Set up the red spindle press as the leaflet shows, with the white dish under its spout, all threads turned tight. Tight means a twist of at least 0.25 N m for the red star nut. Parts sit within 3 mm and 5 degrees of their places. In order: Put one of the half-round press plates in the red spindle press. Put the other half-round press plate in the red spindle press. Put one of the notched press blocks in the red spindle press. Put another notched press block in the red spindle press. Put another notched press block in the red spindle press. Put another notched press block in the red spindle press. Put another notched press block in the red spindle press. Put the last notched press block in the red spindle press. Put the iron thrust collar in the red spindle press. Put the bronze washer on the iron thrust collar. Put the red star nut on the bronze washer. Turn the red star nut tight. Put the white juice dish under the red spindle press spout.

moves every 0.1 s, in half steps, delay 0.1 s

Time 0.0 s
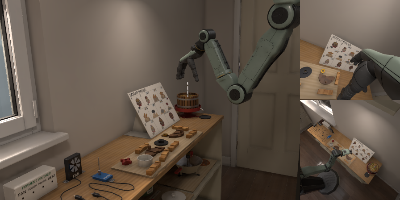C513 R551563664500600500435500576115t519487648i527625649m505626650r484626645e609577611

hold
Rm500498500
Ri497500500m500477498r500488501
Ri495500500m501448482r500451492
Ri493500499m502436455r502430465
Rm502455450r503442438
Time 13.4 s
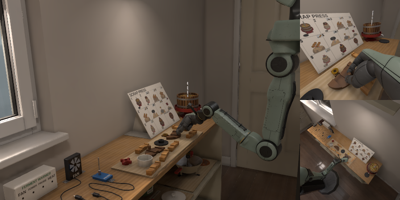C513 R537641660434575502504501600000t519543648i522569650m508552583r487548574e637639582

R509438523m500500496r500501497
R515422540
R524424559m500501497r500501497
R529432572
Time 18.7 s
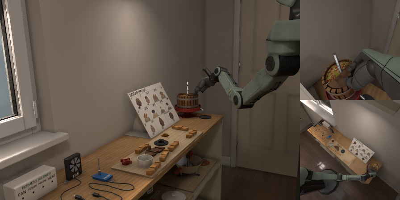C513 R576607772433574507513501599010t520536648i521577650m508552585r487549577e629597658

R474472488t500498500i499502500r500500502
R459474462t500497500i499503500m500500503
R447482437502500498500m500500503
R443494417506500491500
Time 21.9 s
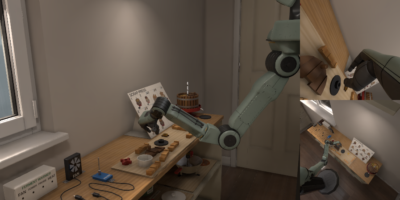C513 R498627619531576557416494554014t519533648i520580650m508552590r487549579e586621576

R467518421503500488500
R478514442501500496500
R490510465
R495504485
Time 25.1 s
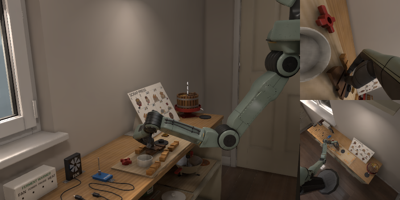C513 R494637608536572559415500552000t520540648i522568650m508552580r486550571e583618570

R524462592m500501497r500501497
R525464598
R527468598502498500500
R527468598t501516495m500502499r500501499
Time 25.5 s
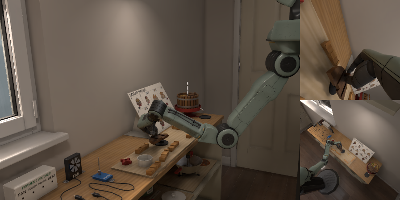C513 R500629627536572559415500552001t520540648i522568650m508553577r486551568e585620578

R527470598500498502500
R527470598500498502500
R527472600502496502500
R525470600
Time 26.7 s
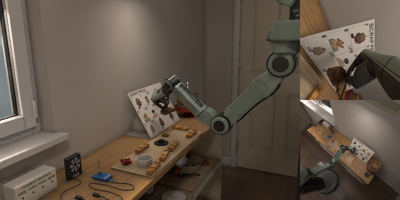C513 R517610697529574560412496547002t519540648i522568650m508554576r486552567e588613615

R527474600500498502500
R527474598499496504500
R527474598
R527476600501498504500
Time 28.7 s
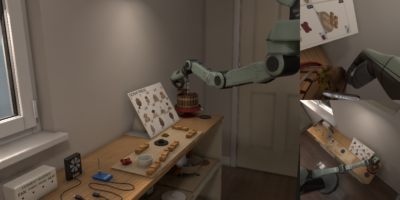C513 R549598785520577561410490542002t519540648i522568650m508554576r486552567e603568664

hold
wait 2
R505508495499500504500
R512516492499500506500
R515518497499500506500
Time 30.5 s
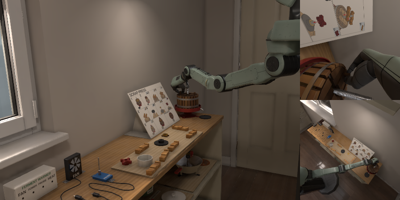C513 R551607784527572563409498542004t520539649i522570651m508555576r486552567e602572662

Rt500497500i499503500
Rt500494500i499508499m500498503r500499503
Rt500496500m500499504r500499506
Rt500499500i500504500m500499509r500499506
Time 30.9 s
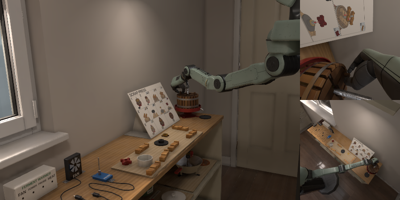C513 R551607784528572563409498542010t520534649i521574650m508553578r486551569e602572662

Rt500502500m500501506r500499507
R498500498m500500503r500499506
R493492484m499500503r500498505
R487482466t500498500i499502500m499500503
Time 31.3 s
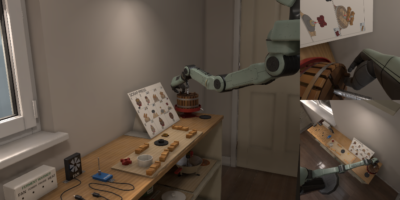C513 R550606783528572563409498542011t520535649i521577650m508553584r487549578e602573662

R477482446497498503500t500494500i499505500
R473490430494496507500t500491500i499508500m500500502
R469496419491494512500m500500502
R468500413485492519500i499504500
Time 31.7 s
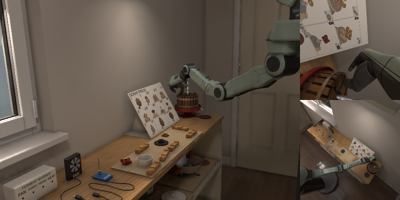C513 R545603770523575562408495539020t520529649i520583650m508553588r487548579e601584656

R468506407482490525500t500499500m500499501
R468508405480490526500
R466510404477492528500
R464512406475494527500
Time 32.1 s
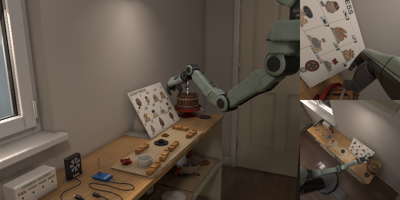C513 R537605749503585553408482534023t519526649i520585650m508552589r487548579e603597648

R466516406474496525500
R466516406474496523500
R466516406475498521500
R464516406475498521500
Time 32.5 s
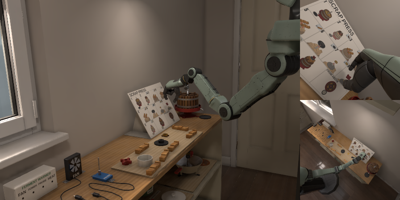C513 R528608727485592537411472536023t519526649i520585650m508552589r487548579e605607639

R464518406473500519500
R464520406472500516500
R466522406470500516500
R465522408470500514500
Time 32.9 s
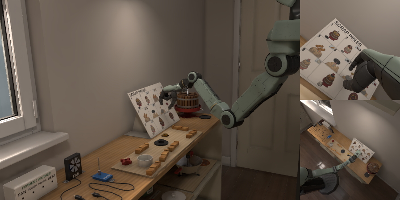C513 R520613706473594518415467542023t519526649i520585650m508552589r487548579e606615630

R465522408471500512500
R463522408469500509500
R463524408468498507500
R465524410466498505500
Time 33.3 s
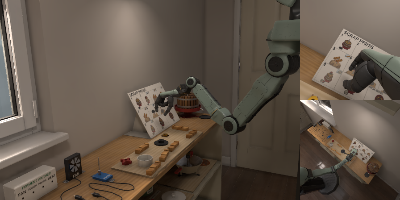C513 R512617684465593497418471549023t519526649i520585650m508552589r487548579e606620622

R465524410467496503500
R465526408467494503500
R465526408465494502500
R465526410465492500500
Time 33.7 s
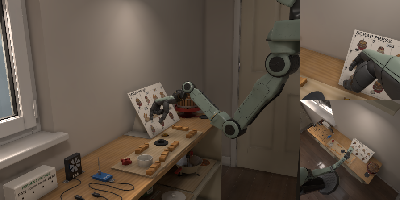C513 R504623662463589472417482553023t519526649i520585650m508552589r487548579e605623615

R467528410466490498500
R467530412466490496500
R468530415474490498500
R473530418482492500500
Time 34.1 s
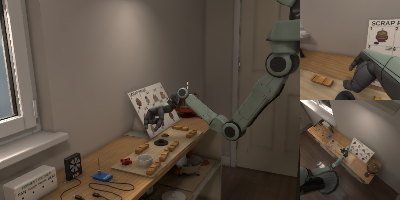C513 R496629641467579448413497550023t519526649i520585650m508552589r487548579e603624611

R482526436490496500500
R491520459
R499512479
R501504494
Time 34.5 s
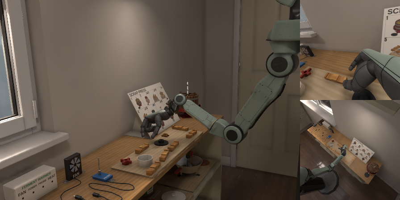C513 R493634628469575442412500547023t519526649i520585650m508552589r487548579e604627605

hold
R500500500
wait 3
R494508488
R487516477
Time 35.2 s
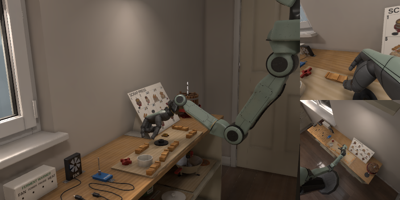C513 R493634628469575442412500547023t519526649i520585650m508552589r487548579e604627604

R483526467
R481532465
R484530472
R490522481t500502500i500497500
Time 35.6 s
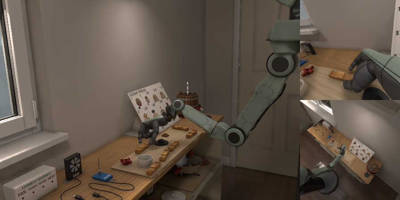C513 R488641620469575442412500547023t519526649i520585650m508552589r487548579e605628600

R494518488t500505500i501494500
R495514493t500505500
Rt500505500i501494500
Rt500504500i500494500
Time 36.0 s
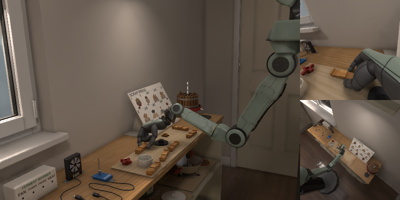C513 R487644618469575442412500547015t520532649i521579650m508552589r487548579e605629599

R500500500t500504500i500494500
Rt500504500i501494500
Rt500503499i501496499
Rt501510497i502490496m500500497r500501498
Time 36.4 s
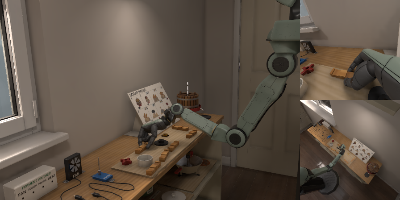C513 R487644618469575442412500547011t520534649i521575651m508552589r487548579e605629599

Rt501517495i502484494m500500496r500500496
Rt501518495i502483494
Rm500500496r500500497
Rt502517495m500500496r500500497
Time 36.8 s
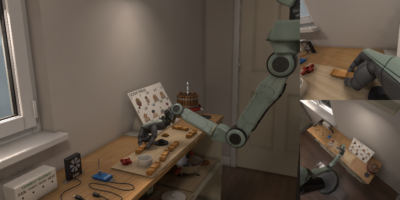C513 R487644618469575442412500547009t519535648i521574650m508552585r487548576e605629599

R502496502m500500496r500500497
R506484510m500500496r500501497
R511470523m500500496r500501497
R524462547498502500500
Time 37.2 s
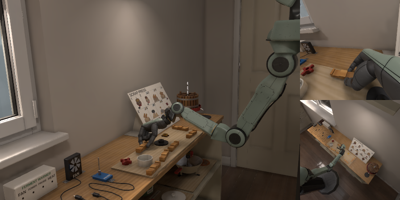C513 R488642620469575442412500547009t519535648i521574650m508553580r487549572e605628599

R536460568498506500500m500501497r500501497
R542460579500514500500
R545462582500522500500
R547466584500528500500m500501499r500502499
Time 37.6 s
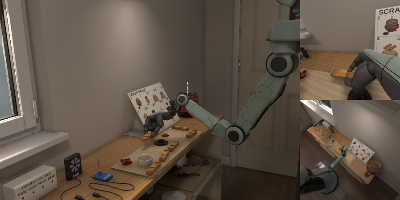C513 R496633635464575445416500555010t519535648i521574650m508553577r486550569e606627605

R546470586500530500500
R547472584500530500500
R548474585500532500500
R548474585500532500500
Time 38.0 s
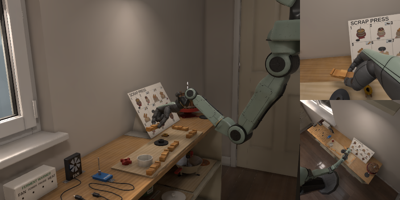C513 R508626657450575456433500575010t519535648i521574650m508554576r486552568e612628609

R547474584500530500500
R546476586500530500500
R546478586500532498500
R545476584500532500500
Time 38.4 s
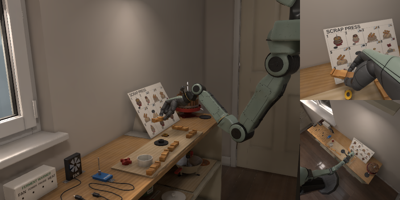C513 R517621675442574467450500587010t519535648i521574650m508554576r486552568e614628613

R545476584500532500500
R546478586500532500500
R546478586500530500500
R546478586500530500500
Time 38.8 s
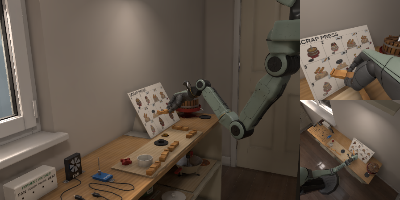C513 R527616694436574481473501596010t519535648i521574650m508554576r486552568e615626618

R546480586502532500500
R547480584502532498500
R547480584500532498500
R544480586500532500500
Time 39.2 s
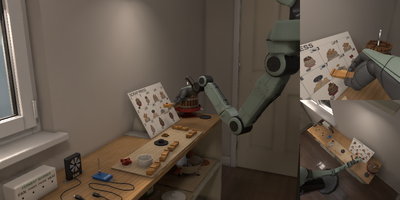C513 R537611714433574497496501600010t519535648i521574650m508554576r486552568e616622625

R544482586500532500500
R544482586502532500500
R544482586502532500500
R544484586500532500500
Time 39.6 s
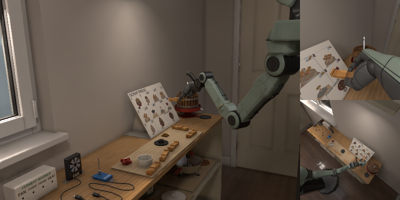C513 R548607734434574513520501598010t519535648i521574650m508554576r486552568e615617633

R544484586500532498500
R542484585502530498500
R542484585502526500500
R541488581502518500500
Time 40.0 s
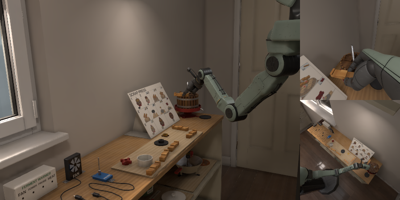C513 R558604754438574527541501591010t519535648i521574650m508554576r486552568e614610641

R537492572502510498500
R527498551
R516500530500502500500
R505502513
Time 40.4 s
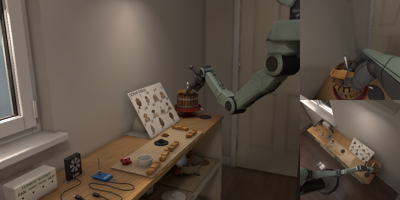C513 R565603768440574531547501588010t519535648i521574650m508554576r486552568e616602650

hold
hold
R500500498t503517495
hold
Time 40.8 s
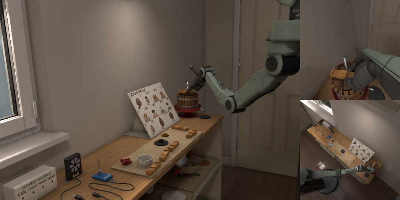C513 R566603769440574532548501588010t519535648i521574650m508554576r486552568e616601651

R500500500
hold
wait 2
R500504500
R502510502498498498500
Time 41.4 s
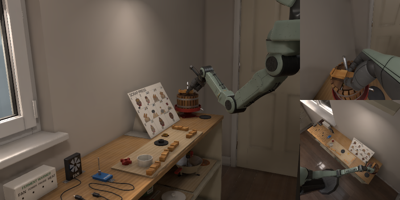C513 R566603770440574532548501588010t520535648i521574650m508554576r486552568e616601651

R502516502
R500514502
R500514500
R500510500t502513497i502488497
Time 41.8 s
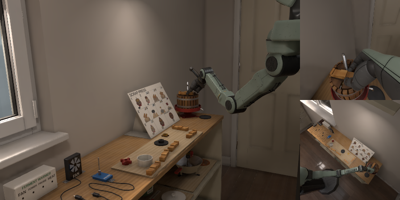C513 R566606770441575531547501588010t520535648i521574650m508554576r486552568e616601650

R500508498t501504499i501496499
R500506498t500499500i500500499
R500500500i500500499
Rt500499500i499500500
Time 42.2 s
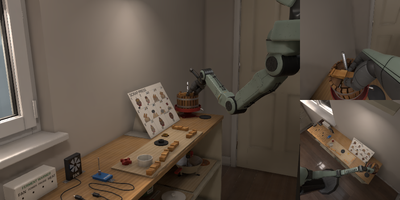C513 R566607770441575531547501588013t520533648i521576649m508554576r486552568e616602650

R500498500t500499500i500501500
Rt500497500i500502500
Rt500496500i500504500
Rt500497500i499504500m500500502r500499502
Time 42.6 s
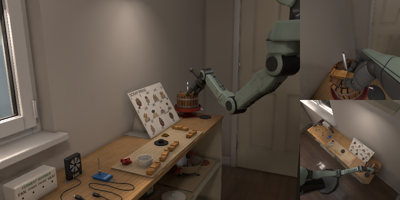C513 R566607770441575531547501588016t520531648i521578650m508554576r486552568e616602650

Rt500499500i499503500m500499506r500498506
Ri500502500m500500507r500499506
R500496498i500501500m500499504r500499507
R504482491i500501500m500498505r500499506
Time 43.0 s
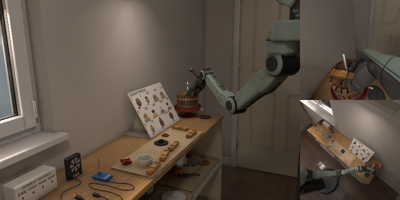C513 R566607770441575531547501588019t520529648i520582650m508554582r487550574e616602650

R507470479t499498500i499503500m500499505r500498505
R505464452500494500500t499497500m500500506
R497468423498488500500t500497500m500500503
R490482409498478500500m500500502
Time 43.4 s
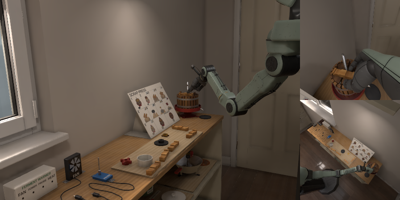C513 R567601762440575529545501589022t519527648i520585650m508552588r487548579e617604648

R482496406498468500500
R480506407498464498500
R478510409498462498500
R476516408498462500500
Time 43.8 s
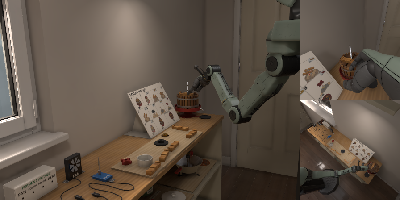C513 R562600738436576513520500598023t520526648i520586650m508552589r487548579e620614638

R476518408498460500500
R473520410498460500500
R473522412498462500500
R473524412498462500500
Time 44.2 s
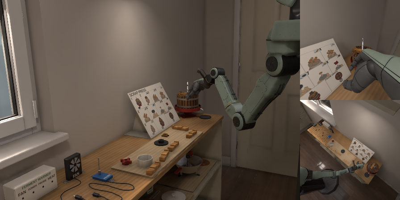C513 R557604720435576497495500600023t520526648i520586650m508552589r487548579e622619633

R473526412500462500500
R473528412500462500500
R471528411498462500500
R471528411498462498500
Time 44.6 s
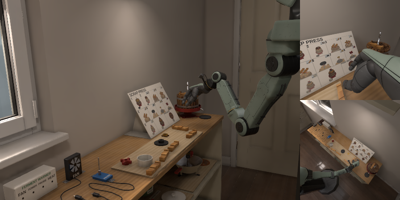C513 R551610700439577480468500595023t520526648i520586650m508552589r487548579e624625625

R470530413500462498500
R468530413500462500500
R469530411498462500500
R470530413498462500500
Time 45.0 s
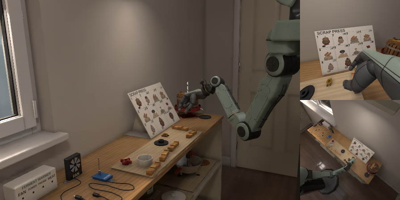C513 R545616679448578464443500582023t520526648i520586650m508552589r487548579e624628618

R470534413500462500500
R470534413500462500500
R471534411500462498500
R471534411500464500500
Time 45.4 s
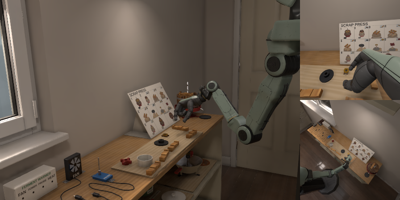C513 R539623659461578451422500562023t520526648i520586650m508552589r487548579e624631612

R471536411500468500500
R476534417500474500500
R480532424500482500500
R490524444
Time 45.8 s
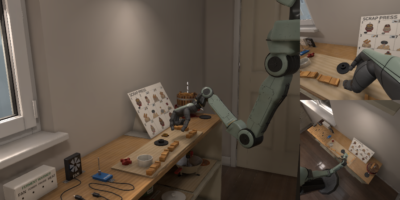C513 R534631640474579445410500544023t520526648i520586650m508552589r487548579e623633605

R497514467
R501506486
R501504496
hold
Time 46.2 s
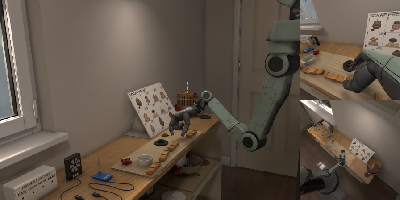C513 R533634633474579444409500542023t520526648i520586650m508552589r487548579e625635600

hold
R500500500500498500500
hold
hold
